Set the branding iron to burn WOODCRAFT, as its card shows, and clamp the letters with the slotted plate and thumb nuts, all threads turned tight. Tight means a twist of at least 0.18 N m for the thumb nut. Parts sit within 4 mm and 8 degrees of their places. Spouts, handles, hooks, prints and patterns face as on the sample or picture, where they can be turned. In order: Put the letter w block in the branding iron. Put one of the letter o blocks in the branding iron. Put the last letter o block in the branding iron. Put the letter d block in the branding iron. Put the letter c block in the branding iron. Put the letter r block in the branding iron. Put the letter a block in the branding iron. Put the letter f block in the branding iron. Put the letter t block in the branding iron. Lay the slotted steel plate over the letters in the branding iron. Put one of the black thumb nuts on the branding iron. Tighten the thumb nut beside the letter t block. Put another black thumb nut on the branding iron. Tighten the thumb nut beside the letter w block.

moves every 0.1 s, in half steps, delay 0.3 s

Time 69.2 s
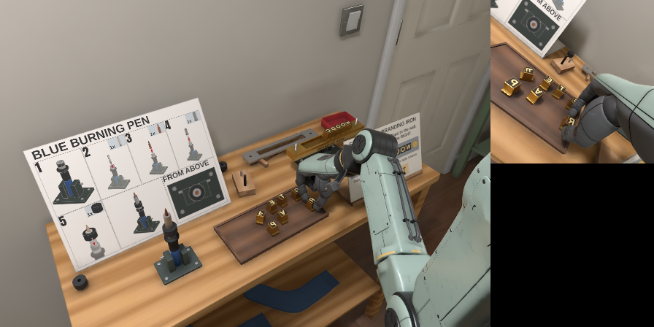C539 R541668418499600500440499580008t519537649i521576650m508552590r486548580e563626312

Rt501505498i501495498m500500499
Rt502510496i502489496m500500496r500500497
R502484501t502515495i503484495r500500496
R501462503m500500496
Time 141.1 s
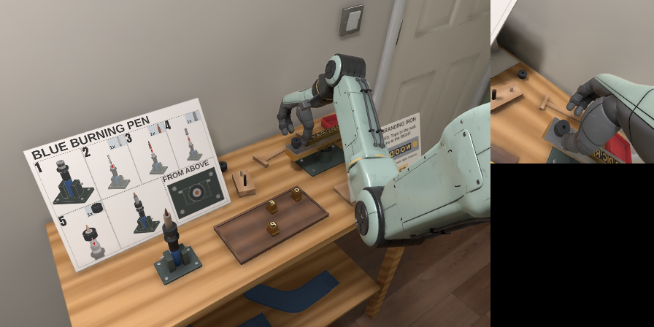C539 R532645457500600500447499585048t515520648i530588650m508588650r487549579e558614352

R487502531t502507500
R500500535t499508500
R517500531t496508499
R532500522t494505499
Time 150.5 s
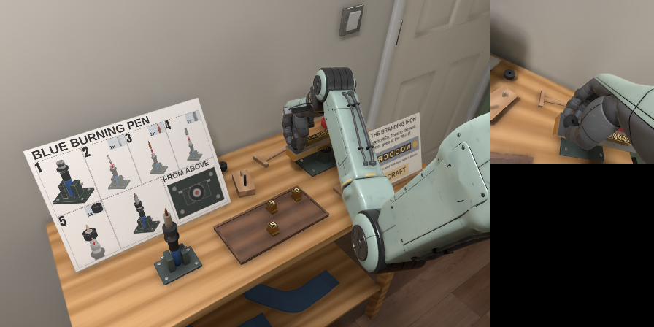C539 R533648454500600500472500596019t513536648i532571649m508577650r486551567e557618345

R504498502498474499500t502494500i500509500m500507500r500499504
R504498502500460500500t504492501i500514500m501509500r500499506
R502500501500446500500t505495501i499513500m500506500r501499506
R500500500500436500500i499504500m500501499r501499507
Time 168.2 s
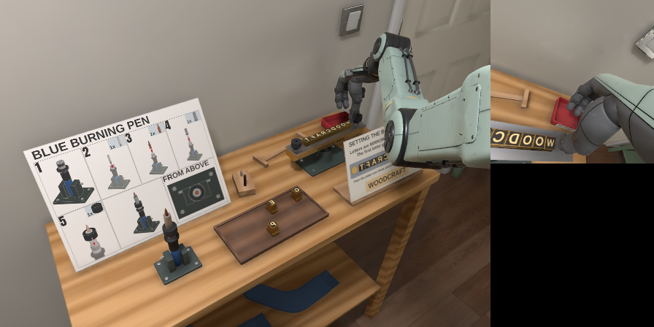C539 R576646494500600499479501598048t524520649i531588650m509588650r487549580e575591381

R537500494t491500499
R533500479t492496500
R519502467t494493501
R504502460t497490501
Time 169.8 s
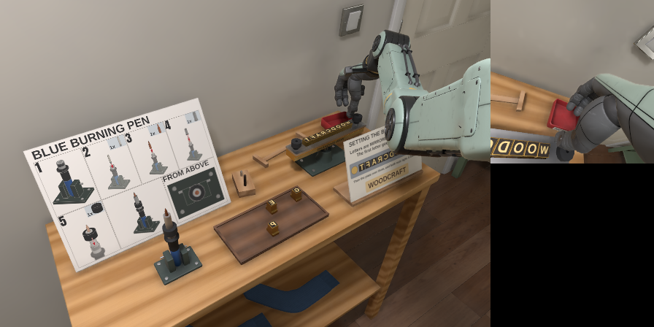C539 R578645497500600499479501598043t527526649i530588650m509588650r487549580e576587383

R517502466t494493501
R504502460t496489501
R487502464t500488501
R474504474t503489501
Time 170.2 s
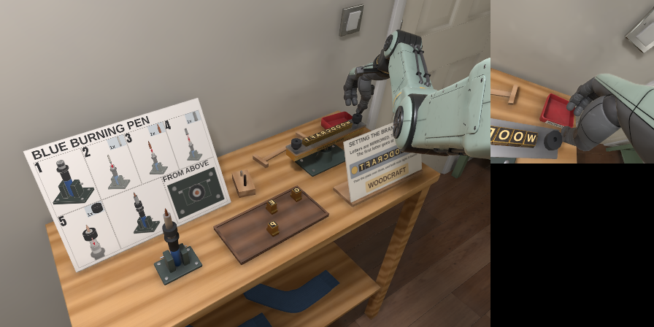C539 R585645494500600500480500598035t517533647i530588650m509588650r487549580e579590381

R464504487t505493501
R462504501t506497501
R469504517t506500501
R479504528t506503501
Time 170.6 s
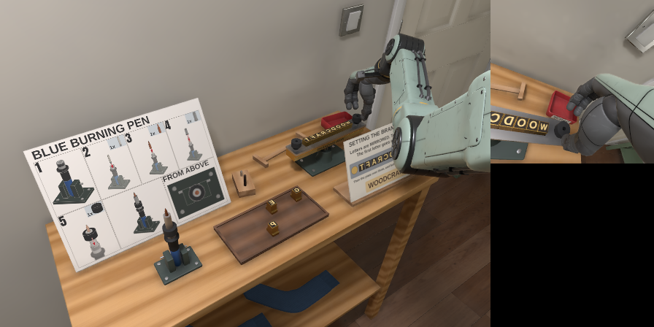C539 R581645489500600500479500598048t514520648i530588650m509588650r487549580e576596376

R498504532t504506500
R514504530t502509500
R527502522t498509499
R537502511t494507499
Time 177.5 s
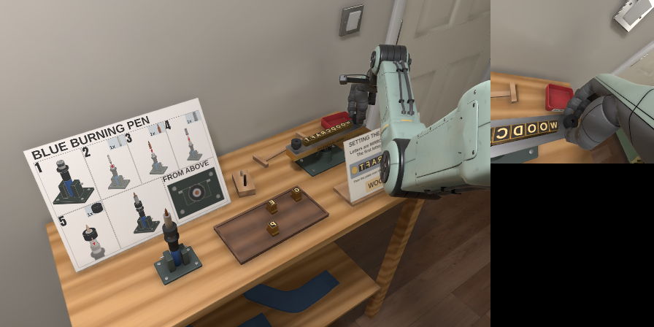C539 R582648485500600500508500600021t513535648i531572650m509578650r487551567e572602370

R501500498500448500500t505495501i499511500m500505500r500499506
R498502499499438502500i499504500m500500499r500499506
R500500500499434502500t502500500i499499500m500498500r500499506
R500500500500434500500i500498500r500499505
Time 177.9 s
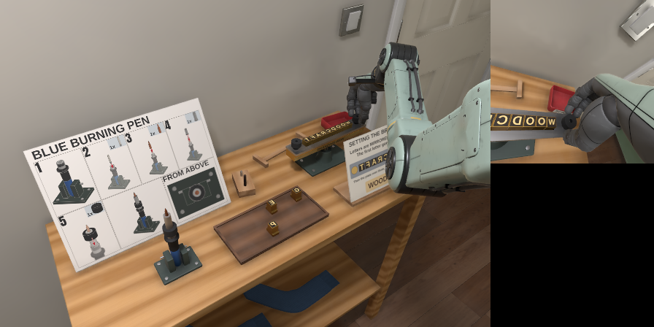C539 R583647485501600500485500599037t516528648i532584650m509586650r487550572e576599372

R500500500500442500500t501500500r500499503
R498498499499452502500t501501500m500498500
R501498498499470502500t501505500i500497500m500495500
R500500500i500496500m500494500
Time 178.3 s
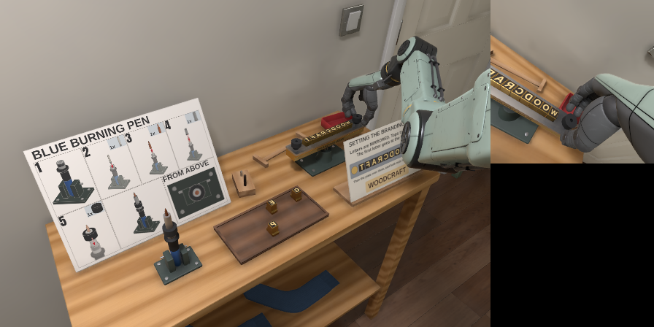C539 R582648485501600500440500580037t519528648i531584650m509584650r487549579e583588381

Rt500504500i500496500m500494500
Rt500504500i500496500m500494500
Ri500496500m500494500
Rt500504500i500496500m500499499
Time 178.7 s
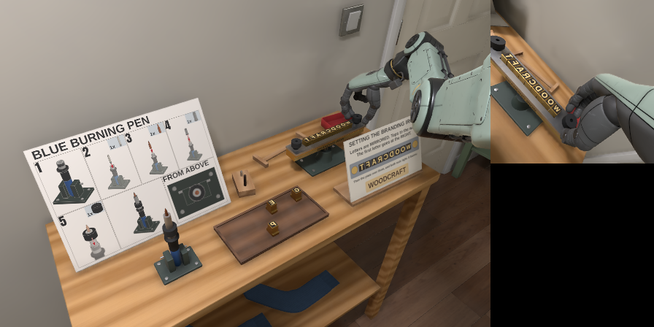C539 R582648485500600500427500568029t520532649i531581650m509579650r487548580e585582385

Rt500499500i500496500
Ri500496500
R500502500500512500500i500495500
R500500500500526500500t501513497i499495498m499494498r500500499
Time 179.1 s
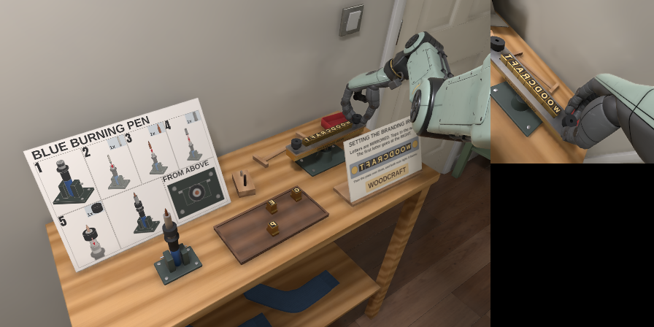C539 R582648485500600500427500568022t520534649i531576650m509576650r487548580e585582385

R501500498500538500500t502526492i498490496m499489496r500500496
R501500498500544500500t504531489i498487495m499486494
R500498500500546500500t505527491i498488496m499488495r500500496
R501498503500548500500t508530489i497487495m499485493r500500497
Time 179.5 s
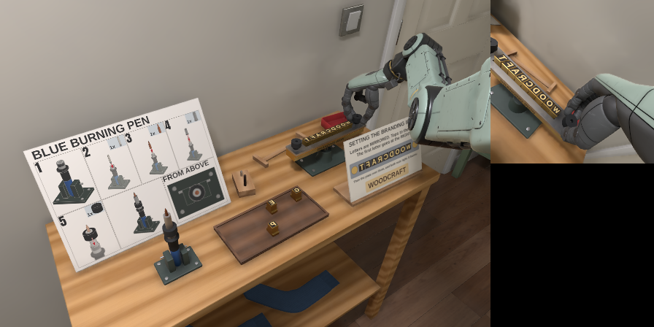C539 R582648484500600500440500580019t517536648i531573649m508575649r487548578e583589380

R501498503501548498500t511533487i497486494m499483492r500500497
R504498502501548498500t514535486i497486494m499482492r500501497
R504498502501548498500t516535486r500501497
R504498502501548498500t517535486i497487495r500501497
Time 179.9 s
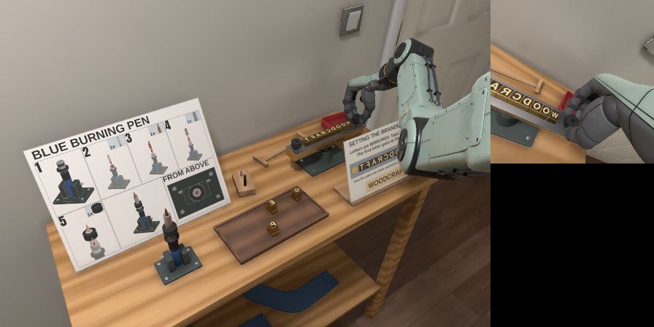C539 R582648484499600500467500595017t511537647i531571649m508575649r487548574e578598373

R506498502500544500500
R506498502500538500500t520535486m498480491r500501498
R506498501499524497500
Rt522535486r500501498
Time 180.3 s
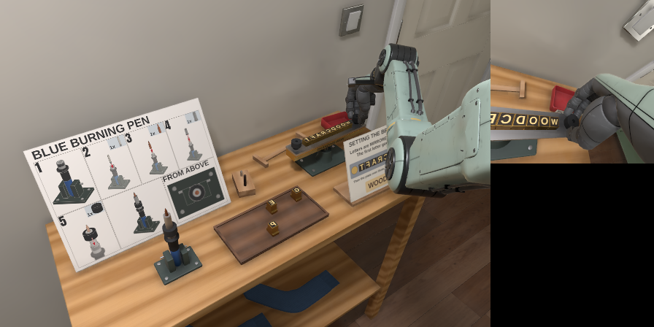C539 R581648485499600500505500600016t509538647i531570648m509577650r487550570e573602370

hold
Rt523536485m498479490r500501499
Rt517529490i497491496m498483492
Rt508511498i499496499m499493498
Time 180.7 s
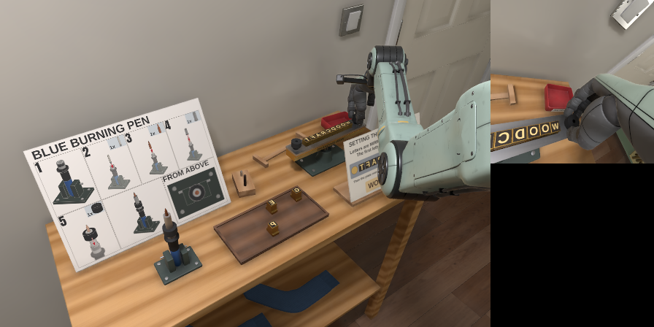C539 R581648485500600500514500599016t509538647i531569648m509577650r487551568e571603369

Rt500499500i501500500m500500501r500499500
Ri500501500m500501500
Rt501499500
Ri499501500m500500499
Rt501498500i500502500m500502500
R506498500500500500500t504493500i500508500m500506499r500499503
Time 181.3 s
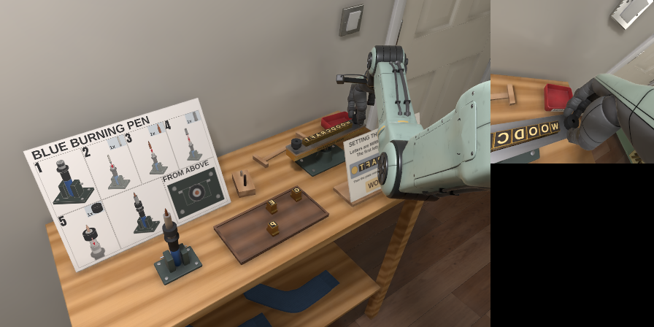C539 R582648485500600500515500599020t508536647i532571649m509579650r487551567e571603369

Rt508490501i500514501m499509500r500499506
Rt508492501i499516501r500499506
Rt506496501i499508501m499503500r500499507
Ri500501500m500499500r500499506
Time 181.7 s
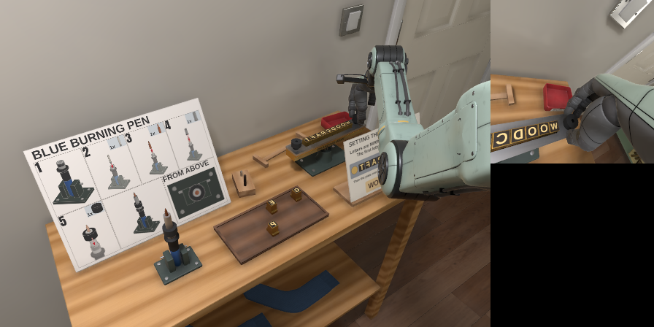C539 R582648485500600501516499599030t511531647i531577649m509583649r487550569e571602369

Rr500499505
R500486496t501500500i500499500
R498470488500498500500r500500501
R497452471500492500500
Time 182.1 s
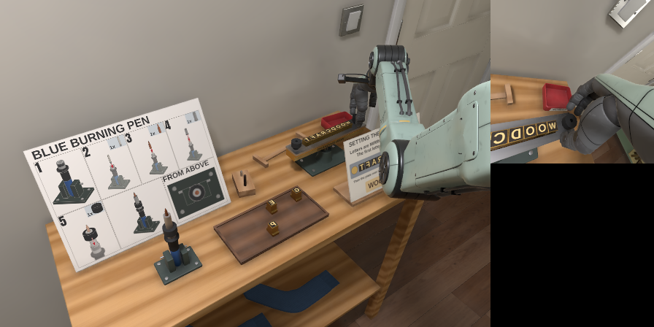C539 R582648485500600500516500599043t518525648i531587650m508588650r487548578e571602369

R495440455498484499500
R495440446498480499500
R494444443499480502500
R496460453497484501500
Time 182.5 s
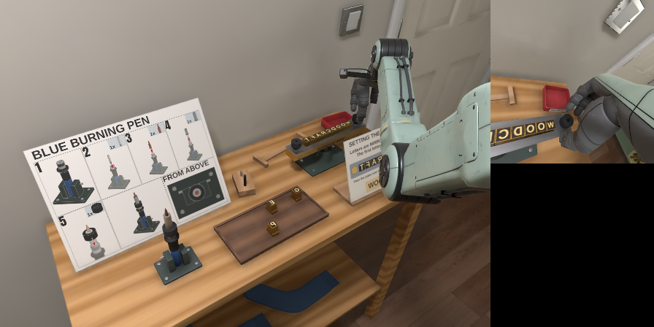C539 R582640480500600501511499599043t519525648i531587650m508587650r487548579e572605366

R499474467497488501500
R496488483
R498496495
hold
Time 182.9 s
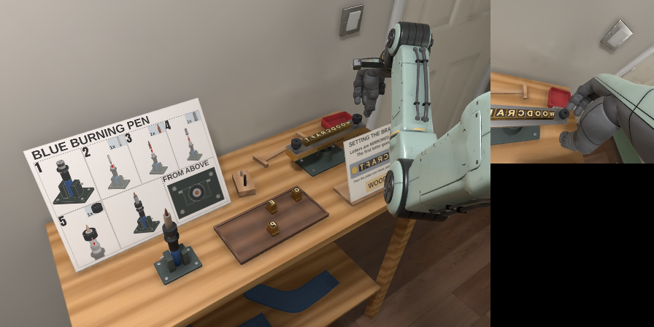C539 R581629469500600501498499600043t519525648i531587650m508587650r487548579e573608362

hold
hold
hold
hold
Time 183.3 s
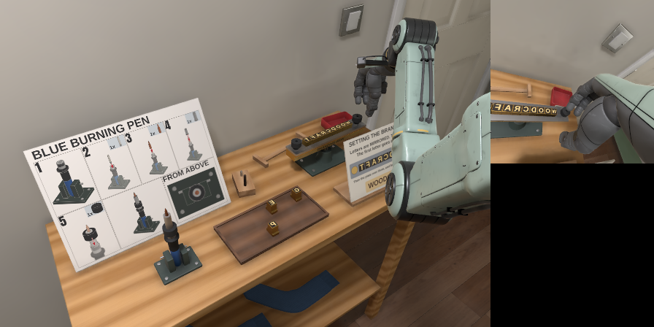C539 R581628468500600500497500600043t519525648i531587650m508587650r487548579e573608362

hold
hold
hold
hold
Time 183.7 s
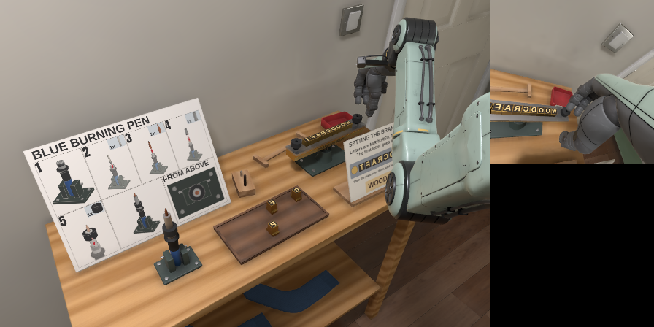C539 R581628468500600500497500600043t519525648i531587650m508587650r487548579e573608362

hold
hold
hold
hold
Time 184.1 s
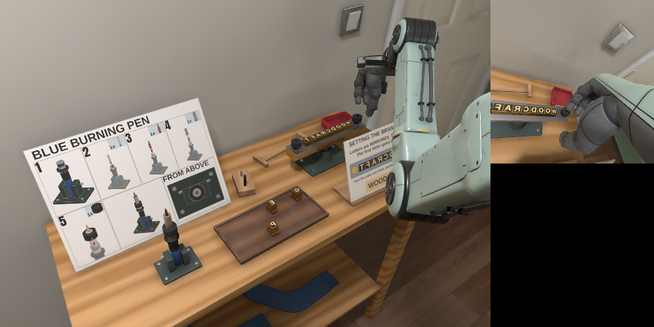C539 R581628468500600500497500600043t519525648i531587650m508587650r487548579e573608362

done
